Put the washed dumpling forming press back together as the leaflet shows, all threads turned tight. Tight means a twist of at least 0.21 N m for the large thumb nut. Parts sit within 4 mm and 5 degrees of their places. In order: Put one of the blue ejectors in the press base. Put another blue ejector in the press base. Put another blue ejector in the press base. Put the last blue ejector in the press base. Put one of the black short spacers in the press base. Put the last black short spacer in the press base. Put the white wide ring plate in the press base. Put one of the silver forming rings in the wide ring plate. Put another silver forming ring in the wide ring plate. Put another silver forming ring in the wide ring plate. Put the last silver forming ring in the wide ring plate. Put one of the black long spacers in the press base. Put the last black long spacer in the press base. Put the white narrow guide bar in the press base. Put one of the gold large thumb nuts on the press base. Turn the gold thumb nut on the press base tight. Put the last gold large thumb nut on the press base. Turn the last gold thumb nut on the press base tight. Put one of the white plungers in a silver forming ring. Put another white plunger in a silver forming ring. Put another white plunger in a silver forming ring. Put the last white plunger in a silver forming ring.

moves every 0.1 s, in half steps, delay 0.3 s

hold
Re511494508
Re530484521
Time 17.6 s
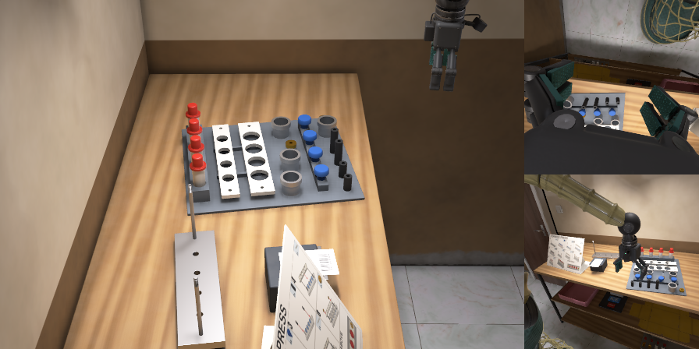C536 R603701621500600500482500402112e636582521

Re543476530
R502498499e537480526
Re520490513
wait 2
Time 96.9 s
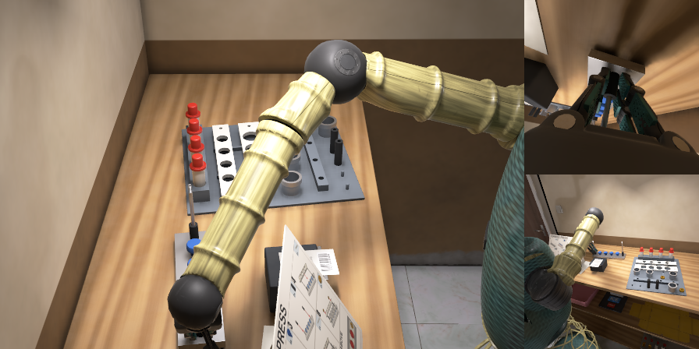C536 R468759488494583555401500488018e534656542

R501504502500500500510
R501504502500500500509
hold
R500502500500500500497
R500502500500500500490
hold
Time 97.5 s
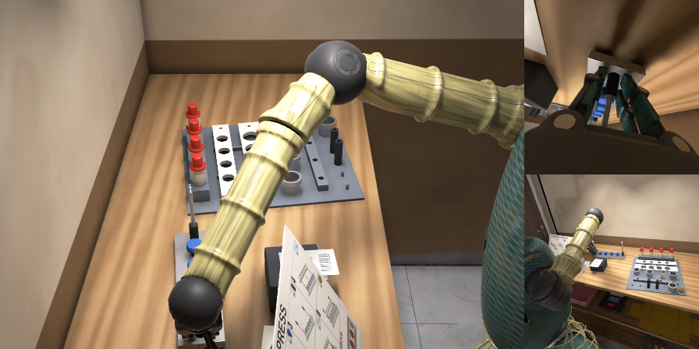C536 R469759488494583555401500488027e534656542

R500486500500500500508
R500460500e506480508
R501428504e514460515
R502406509e519448518
R503398520e523440528
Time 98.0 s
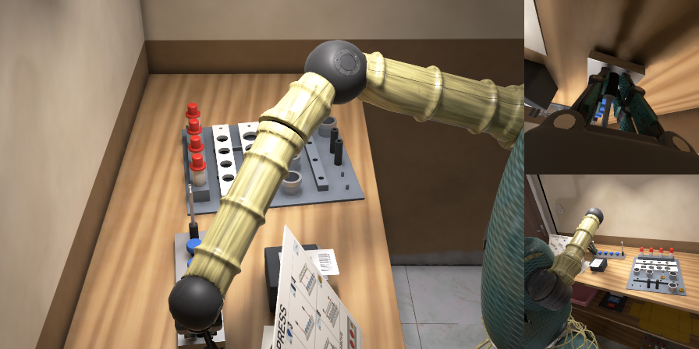C536 R468757488493583555401500488024e535654542

R505402536e527438539
R509414556496500498540e529442561
R512430576490500497540e529450588
R516452594488500497540e529462608
R517474602488500497527e530474615
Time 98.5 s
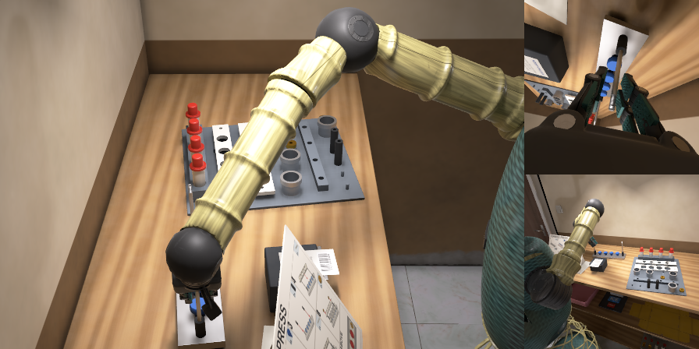C536 R470732494493584554401499488026e542638553

R516492604488500497500e530486615
R517504605488502497500e531494614
R517510605488502497500e533502610
R517512605489500498500e536506608
R518514604489500498500e541508607
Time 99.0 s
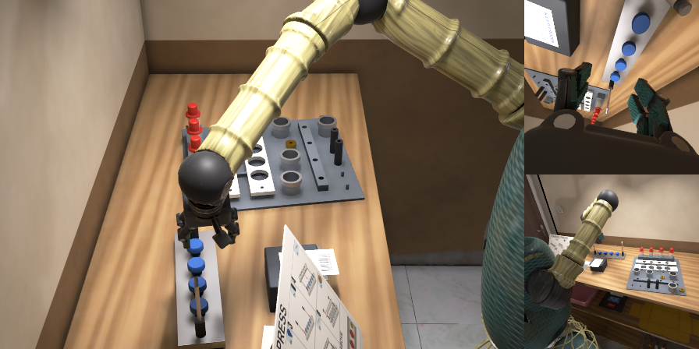C536 R474723520494590544401500487072e550631584

R518514604488500497500e544510602
R517514605488500497500e548516599
R517514605489500498500e551520597
R518512604489500498500e553520593
R518512604489500498500e555522589
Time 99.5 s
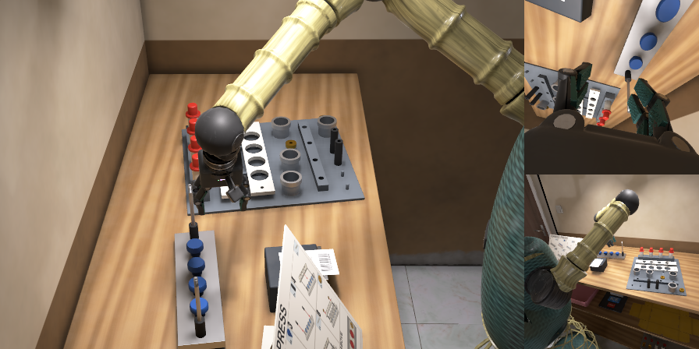C536 R479727549496594533401500487072e562634612

R517512605489502498500e557526585
R517514602489500498500e559528578
R516512604489500498500e561528574
R517512605489500498500e562532571
R518512604489500498500e561534567
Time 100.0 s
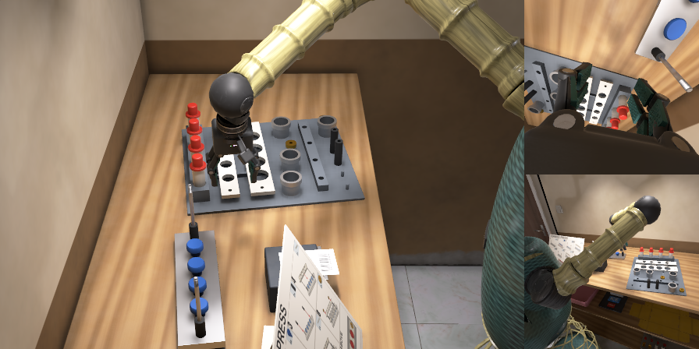C536 R485731578497597523401500488072e578640637

R518514604489500498500e559536561
R517514605489500498500e559534555
R517512602489500498500e557532549
R517512602489500498500e555534546
R517512602489500498500e551534541
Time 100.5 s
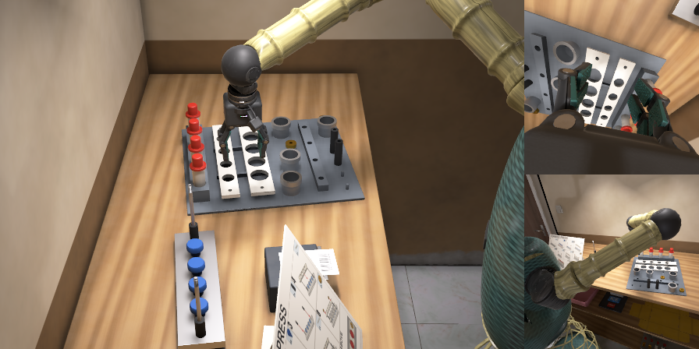C536 R490735609498599510401500487072e595649655

R513520590490500497500e541532531
R511528567493500498500e527530522
R506530538497500500500e514524515
R502524516
R501518504
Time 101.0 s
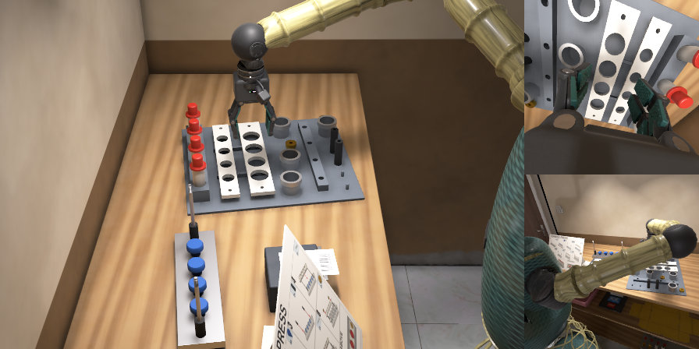C536 R495740633500600501401500487072e608659665

R500510500
hold
hold
hold
R499500498
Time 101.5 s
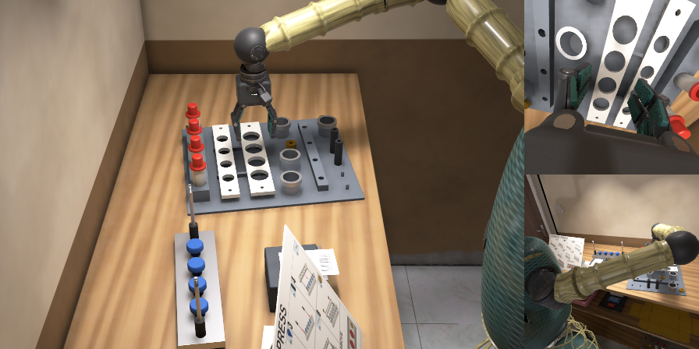C536 R495745637500600500401500487072e608661666

hold
R499500498
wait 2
R501522502500502500496
R502546506
R502562506e494526505
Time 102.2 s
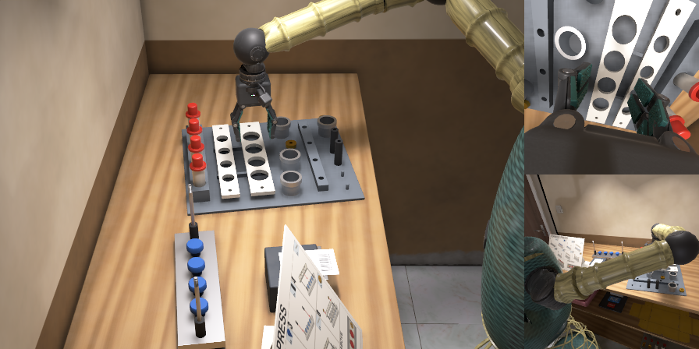C536 R495745637500600500401500487072e608661666

R498562501e491530504
R500550497e492524503
R500532497
R502518499
R502510499
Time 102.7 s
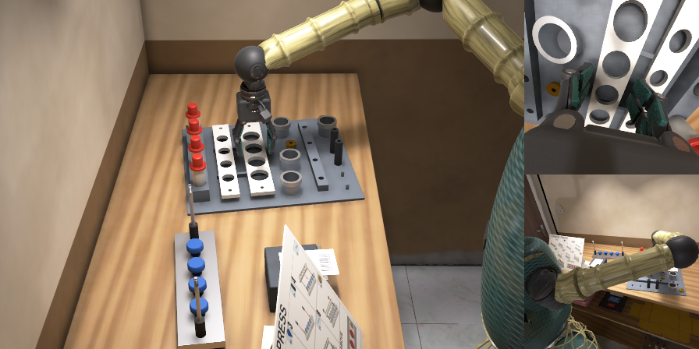C536 R495761638500600500401500488068e605667666

hold
hold
R500498500500500500460
R500498500500500500460
R499498498500500500460
R499500498500500500460
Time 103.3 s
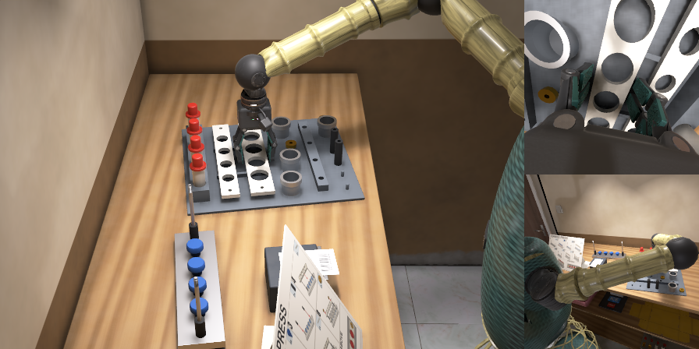C536 R495762638500600500401500488068e605668666

R500500497500500500490
R502500499500500500490
R500500500500500500490
hold
hold
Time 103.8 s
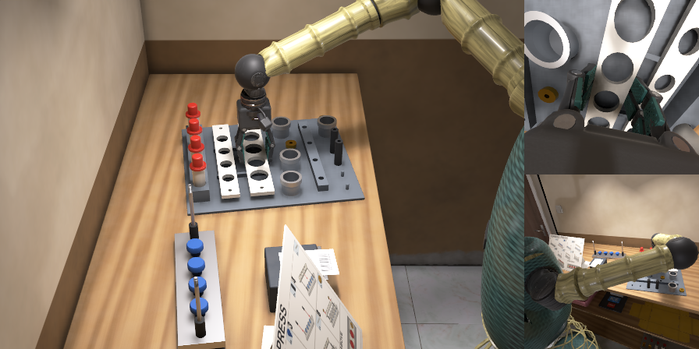C536 R495762638500600500401500488058e605667666

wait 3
R502472499
R500442497e513480500
R499416486e512468496
R500408470e506462491
R498422441e494462485
R496444415e479466478
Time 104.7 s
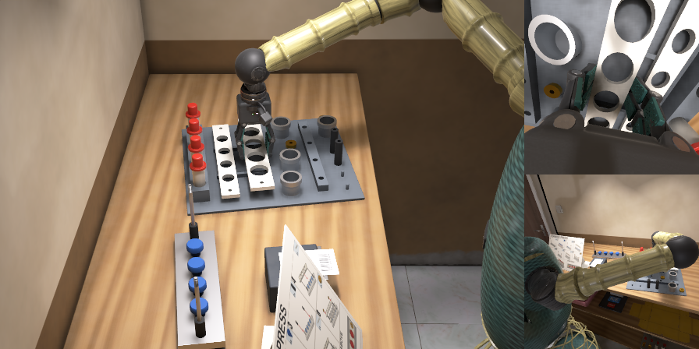C536 R495755638500600500401500488058e607663666

R495464401e471468475
R496474395e464474472
R498478394e463476471
R497478397e461476469
R496478395e459476466
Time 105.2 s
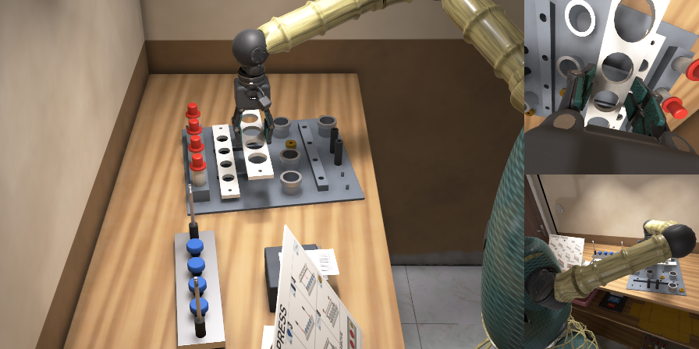C536 R494738618500600500401500488058e601654660

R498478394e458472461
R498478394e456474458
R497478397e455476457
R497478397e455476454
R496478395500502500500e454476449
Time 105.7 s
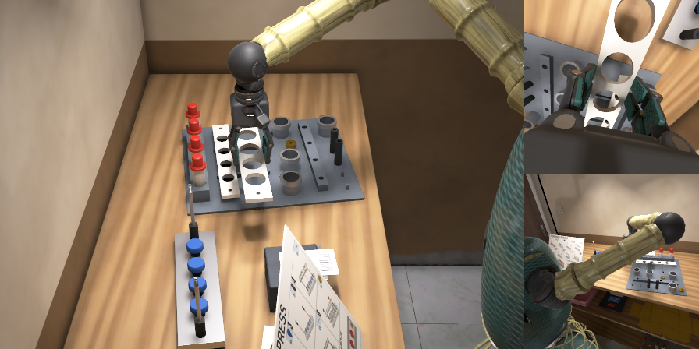C536 R493732589500600500401500488058e590647650

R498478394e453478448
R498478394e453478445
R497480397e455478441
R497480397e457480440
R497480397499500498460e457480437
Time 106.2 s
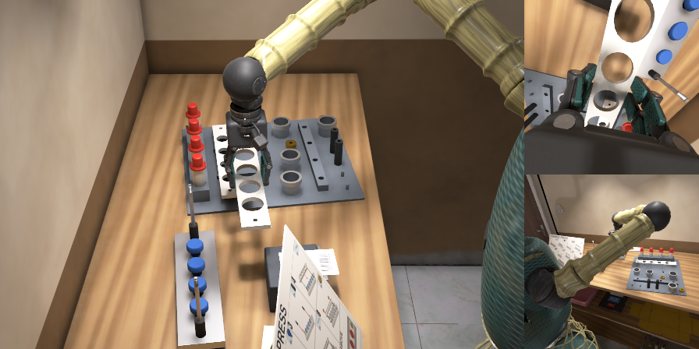C536 R492727560500600501401500489058e577640636

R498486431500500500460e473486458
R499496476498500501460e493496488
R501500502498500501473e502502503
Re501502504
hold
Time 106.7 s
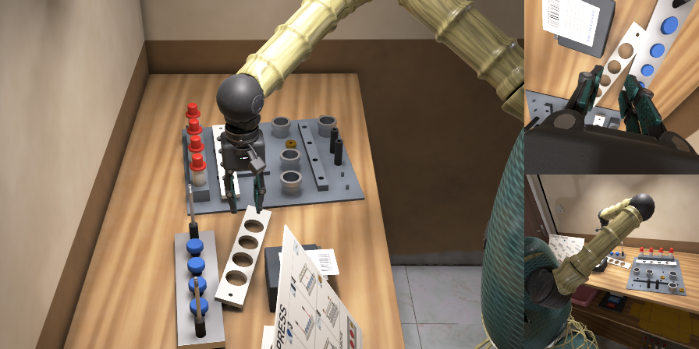C536 R491722537500600501401500489014e568636623

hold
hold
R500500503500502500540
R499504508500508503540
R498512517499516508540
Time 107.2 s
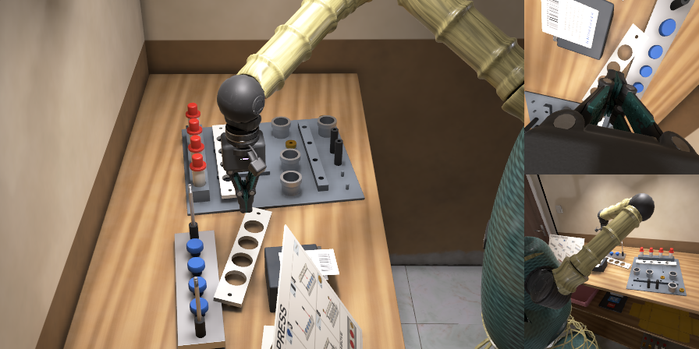C536 R491722537500600500401500489000e568636623

R498524527497526512540
R495536534495532514535e522506529
R496550531495532514500e516514528
R497562525495528514500e507516520
R498568517497516510500e498516511
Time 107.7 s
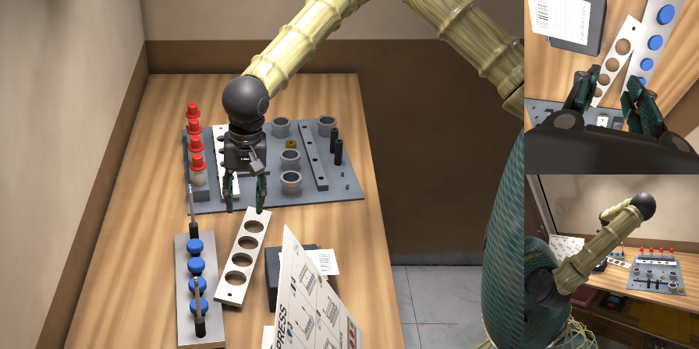C536 R490727543492600499401492508065e572636627

R500568510500506503500e488522504
R499550506e487522502
R501530502e491516502
R500512500
R502506499
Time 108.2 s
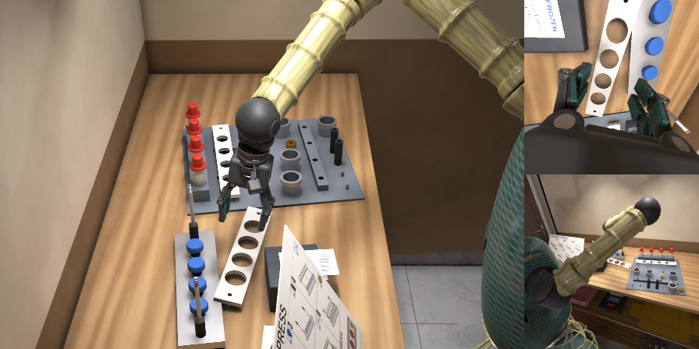C536 R489744547486599499403486521072e571641630

hold
R500502500
hold
hold
hold
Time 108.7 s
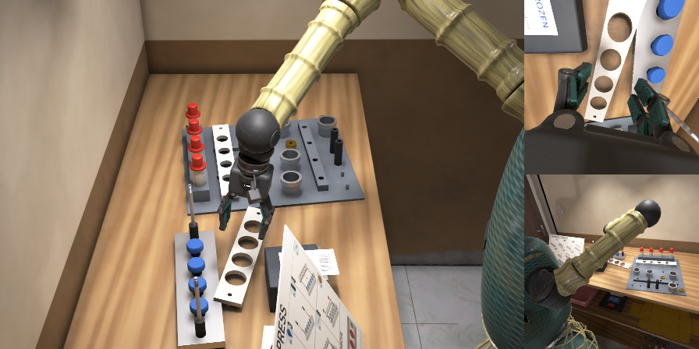C536 R489746548485599499403486521072e570642630

hold
R502500499
R503500500
R503498500
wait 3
R507522500500500500496
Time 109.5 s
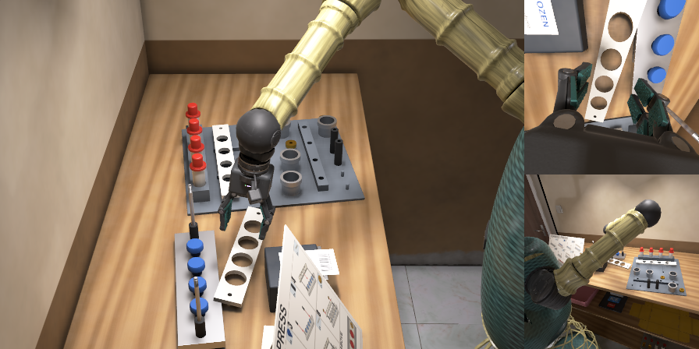C536 R490746548485599499403486521072e571642630

R511546502e491518504
R504564499e481530502
R494566499e476534495
R492554499e481528494
R494534499
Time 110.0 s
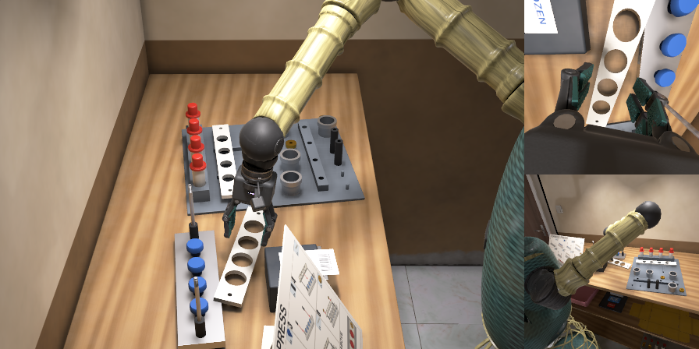C536 R491757548485599499403486521068e568645631

R498516497
R499508498
R500504500
hold
R500500500500500500460
